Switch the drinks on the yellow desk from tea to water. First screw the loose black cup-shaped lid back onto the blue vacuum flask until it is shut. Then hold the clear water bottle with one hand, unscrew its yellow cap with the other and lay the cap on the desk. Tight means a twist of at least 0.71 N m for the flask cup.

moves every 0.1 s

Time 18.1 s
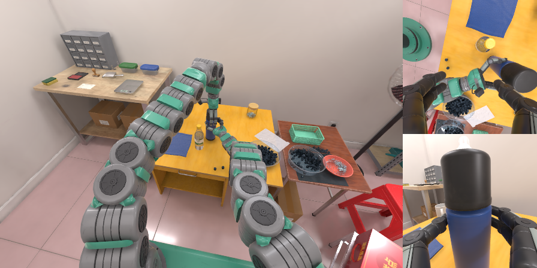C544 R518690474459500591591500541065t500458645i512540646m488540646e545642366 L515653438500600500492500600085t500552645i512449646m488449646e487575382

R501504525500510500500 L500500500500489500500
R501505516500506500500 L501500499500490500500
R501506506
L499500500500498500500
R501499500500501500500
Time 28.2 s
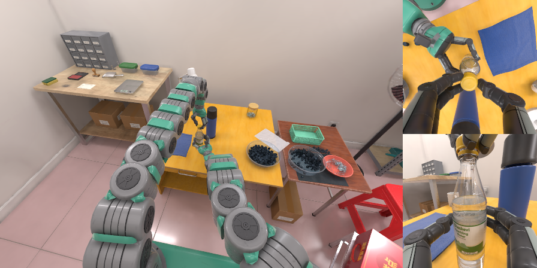C544 R496708450466500594594500534048t500467644i512532647m488532646e519652354 L496680451500600500415500553021t500520645i512481646m488483646e479594393

L499499499501480500500
L496499498501481500500
L497499499500488500500
L499499500t500474487i500523490m500521491
Lt500475488i500522491
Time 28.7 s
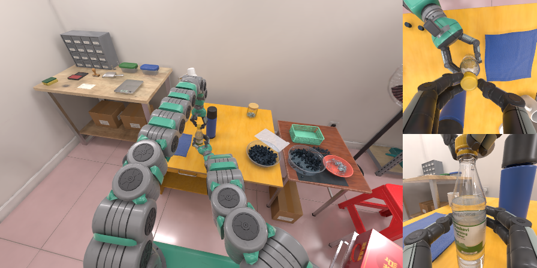C544 R495708449466500594594500534048t500466645i512532646m488531646e519652354 L495680451500600500405500531021t500520645i512481646m488483646e480592392

Lt500479491i500518493m500517493
L500499500500497500500
L499499500500484500500
L499498500500469500500
L499498500500456500500
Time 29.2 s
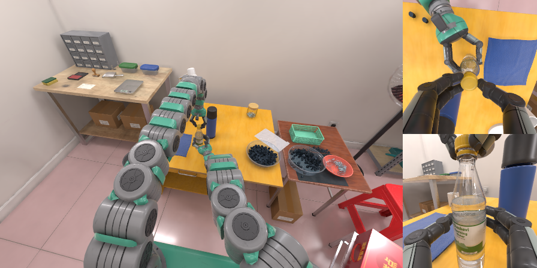C545 R493712452466500594594500534048t500466645i512532646m488531646e517656356 L493684453500600500401500517021t500520645i512481646m488483646e478596394

L500499500500448501500t500478490i500520492m500518492
L500499499500444501500t500475488i500522491m500521491
L500499499500443500500t500476489i500521492m500520492
L500498500500443500500t500479491i500518493m500517493e510506496
L500498500500443500500e512510495
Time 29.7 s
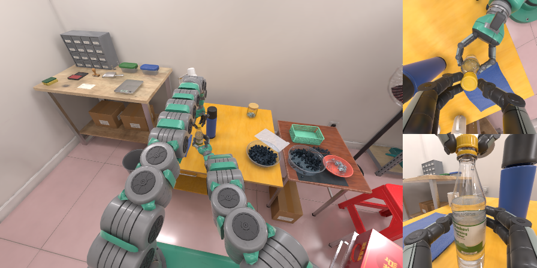C544 R495708449466500594594500534048t500466645i512532646m488531646e519652354 L495679451500600500436500423021t500520645i512481647m488483646e484592391

L500499500500443500500i500519493
L499499499500443500500
L500499500500443501500
L500499500500443501500t500478490i500520492m500518493
L500499500500443500500t500475488i500522490m500520491
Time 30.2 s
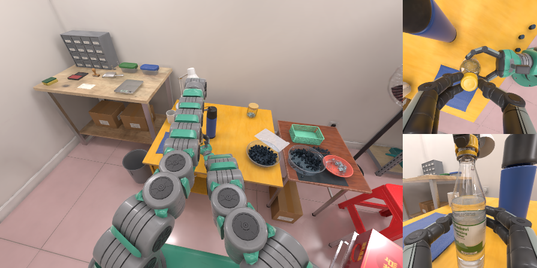C545 R493712452466500594594500534048t500466645i512532646m488531646e517656356 L493683453500600500531500405021t500520645i512481647m488483646e487604391

L500499499500443500500t500476489i500522491m500520492
L500498500500443501500t500475489
L501498500500443500500t500472486i500524489m500522490
L500498500500443500500t500471485i500525488m500524489
L500497500500443500500
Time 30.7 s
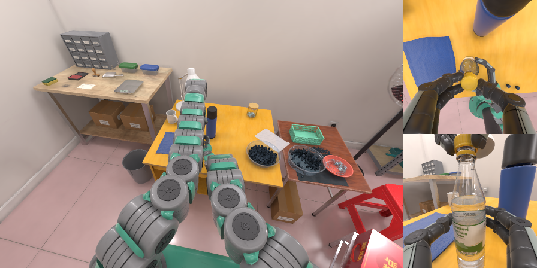C545 R493712452466500594594499534048t500466645i512531646m488531646e517656356 L493683452500600500597500477021t500520645i512481647m488483646e488609390

L500497500500443500500i500525489m500523490
L500496501500442500500
L500494501500442500500
L500493500500447500500
L500497500500466500500
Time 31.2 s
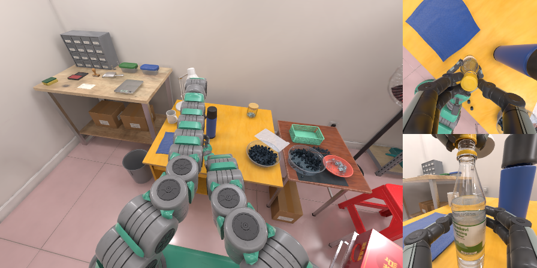C545 R493712452466500594594499534048t500466645i512531646m488531646e517656356 L493682453500600500578500563021t500520645i512481646m488483646e488609390

L500499500500486500500
Lt500473487i500524490m500522491
Lt500479491i500519492m500517493
Li500519493m500517494
hold
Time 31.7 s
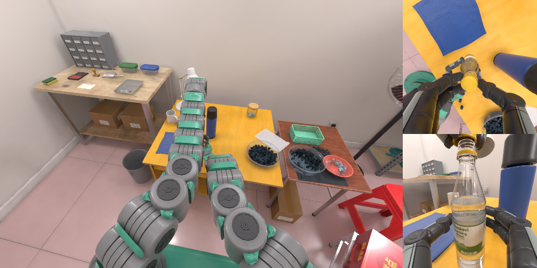C544 R495708449466500594594500534048t500466645i512531646m488531646e519652354 L495677450500600500563500578021t500520645i512481647m488483646e490604388

L501501500
hold
hold
hold
L500490500e499487500
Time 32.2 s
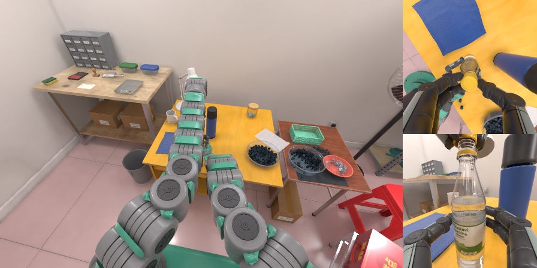C544 R495708449466500594594500534048t500466645i512531646m488531646e519652354 L495677450500600500563500578021t500520645i512481647m488483646e490604388

L501480500500501500500e499473500
L509476497500509500500e503468497
L519484491500520500500
Rt500530490m500476493 L525490489500534500500
L528498488500544501500
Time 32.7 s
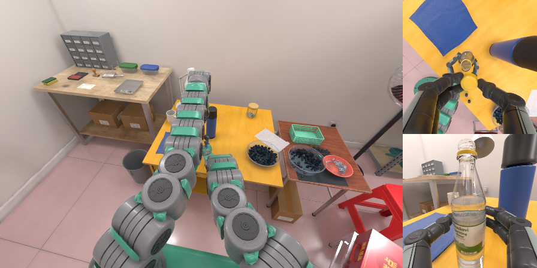C545 R493712452466500594594500534048t500466645i512531646m488531646e517656356 L498673451500600500577499564021t500520645i512481647m488483646e491595388

L531501487500549500500t500478491i500520492m500519493
L533504485499550500500t500475488i500522490m500521491
L534504485500551500500t500472487i500525489m500523490
L535504485500551500500t500471485i500526488m500524489
L535503486500550499500
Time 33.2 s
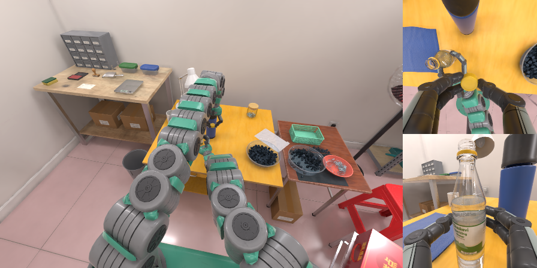C545 R493712452466500594594500534048t500466645i512531646m488531646e517656356 L517674443499600500596501473021t500520645i512481646m488483646e498587385

L534507486499550499500
L530509487500550499500
L526515489500547500500
L521528491500533500500
L517542493500517499500
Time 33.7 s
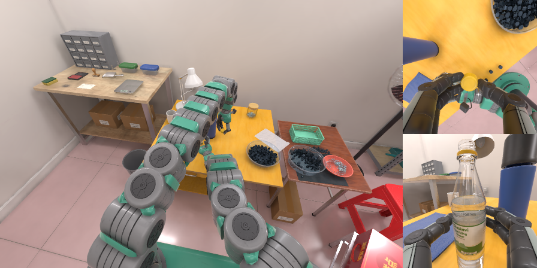C544 R495708449466500594594500534048t500466645i512531646m488531646e519652354 L533677434499600500547501412021t500520645i512481646m488483646e508586381

L510552496500506499500t500474488i500524490m500522491
L504556499t500473487i500525489m500523490
L500559499t500471486i500526488m500524489
L500558500
L500555500
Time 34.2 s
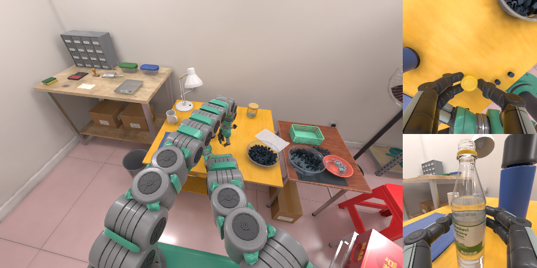C544 R495708449466500594594500534048t500466645i512531646m488531646e519652354 L536706433500600500542500409021t500520645i512481646m488483646e511607383

L500554500
L500545501
L500538500
L500527500e496525501
L500519500t500474487i500524489m500522490e493519502
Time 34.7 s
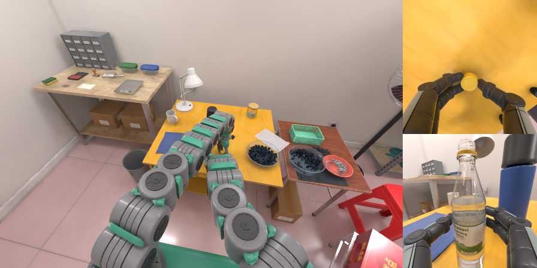C545 R493712452466500594594500534048t500466645i512531646m488531646e517656356 L534732435500600500542500409021t500520645i512481646m488483646e509631387

L499510500t500479492i500519492m500517493
Lt500480492
Lt500477490i500521492m500519492
Lt500473488i500523491m500521491
Rt500523494i500481495m500482495 Lt500478491i500518493m500517493
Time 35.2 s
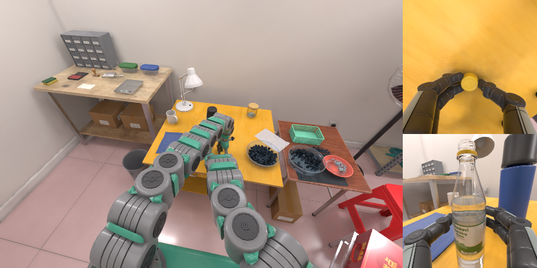C544 R495708449466500594594500534048t500466645i512531646m488531646e519652354 L536730433500600500543500410021t500520645i512481646m488483646e509629385

Rt500508499i500493499m500494499 Lt500493498i500506498m500506498
Rt500499500i500501500m500501500 Lt500501500i500499500m500499500
Rt500499500i500501500m500501500 Lt500501500i500499500m500499500
Rt500499500i500501500m500501500 Lt500502500i500498500m500498500
Ri500502500m500502500 Lt500502500i500498500m500498500
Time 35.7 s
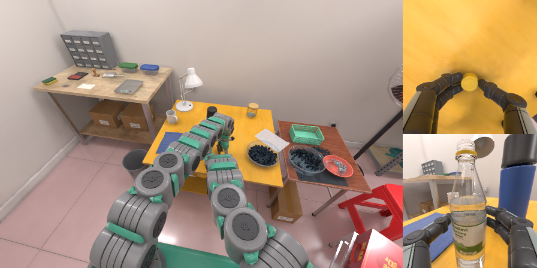C544 R495708449466500594594500534054t500462645i512534647m488533646e519652354 L536730433500600500543500410024t500522645i512480646m488481646e509629385

Rt500497500i500506500m500506500 Lt500506500i500494500m500492500
Rt500490500i500513500m500513500 Lt500514500i500486500m500485500
Rt500482500i500517500m500517500 Lt500516500i500484500m500483500
Rt500482499m500514500 Lt500514500i500485500m500484500
Rt500493500 L499501501t500509500m500488500
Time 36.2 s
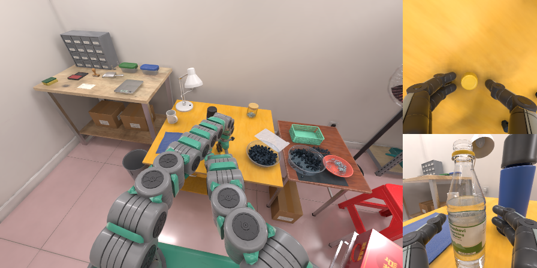C544 R496708449466500594594500534088t500445645i512551647m488550647e519652354 L536730433500600500543500410054t500538645i512466646m488466646e509629385

Rt500501500m500503500 Lt500499501i500496501m500496501
Lt500493500i500504501m500504501
Lt500481497i500514499m500515499
Lt500471492i500523495m500524495
Lt500472491i500524494m500524494
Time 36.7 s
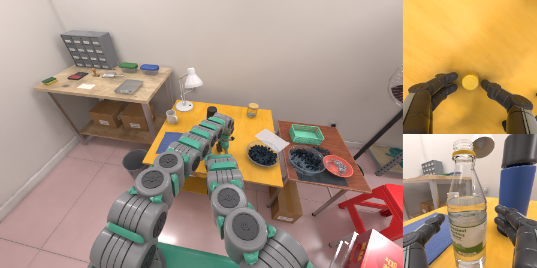C544 R495708449466500594594500534090t500446645i512553647m488553647e519652354 L536730433500600500543500410030t500522642i512475645m488475645e509629385

Lt500512503i500492502m500492502
Lt500519505i500487503m500486504
Lt500520504i500485503m500484503
Lt500510502i500488502m500488502
Lt500505501i500492501m500491501
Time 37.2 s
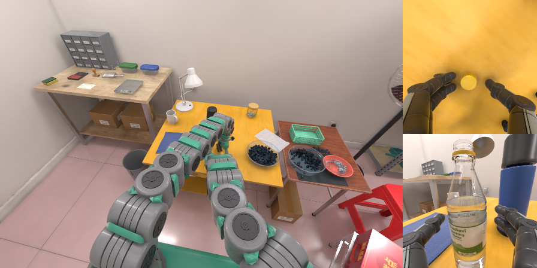C544 R495708449466500594594500534090t500446645i512553647m488553647e519652354 L536730433500600500543500410054t500537646i512466647m488467647e509629385

hold
Lt500500499
Lt500499499m500498500
Lt500498499i500498500
Lt500497500i500499500m500499500
Lt500497500i500500501m500500501
Li500501500m500501500
Li500501500m500501500
Li500502500m500502500
hold
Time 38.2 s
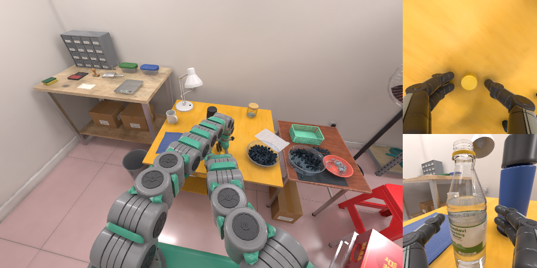C544 R495708449466500594594500534090t500446645i512553647m488553647e519652354 L536730434500600501543501410053t500535645i512464647m488464647e509628385

Li500502500m500502500
L500500499i500503500m500503500
L500489499
R501500498 L500475499i500503500m500503500
R505499487 L500462500i500501500m500501500
R510497474 L500456500
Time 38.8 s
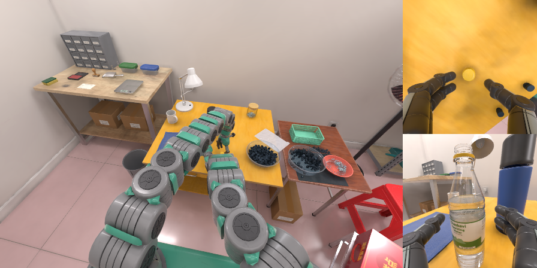C544 R496708447466500594594500534090t500446645i512553647m488553647e520651353 L536721433500600501543500410050t500535645i512467647m488467647e509620385

R513496464 L502450500
R515496460 L503449499
R514496462 L505447500
R511496468 L504451500
R506497481 L503457499
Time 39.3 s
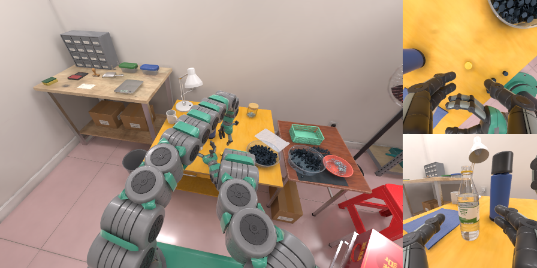C544 R503706428466501594594500534090t500446645i512553647m488553647e533644348 L538693433500600501543500410050t500534645i512467647m488467647e510599382

L503464500
R500500500 L502479500
L501493500
hold
hold
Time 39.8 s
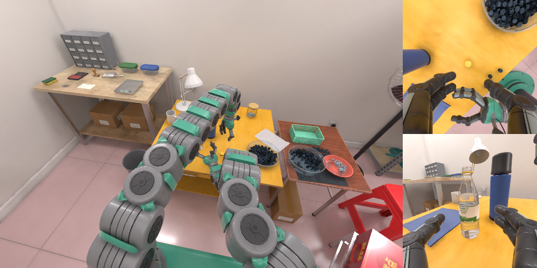C544 R504706427466500594594500534090t500446645i512553647m488553647e535644347 L538685433500600500543500410050t500534645i512467647m488467647e510592381

hold
hold
hold
hold
hold
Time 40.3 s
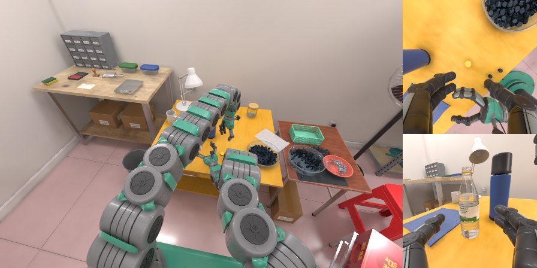C544 R504706427466500594594500534090t500446645i512553647m488553647e535644347 L538685433500600500543500410050t500534645i512467647m488467647e510593381

hold
hold
hold
hold
hold
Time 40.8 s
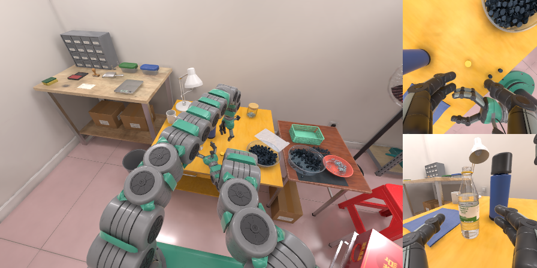C544 R504706427466500594594500534090t500446645i512553647m488553647e535644347 L538685433500600500543500410050t500534645i512467647m488467647e510593381

done
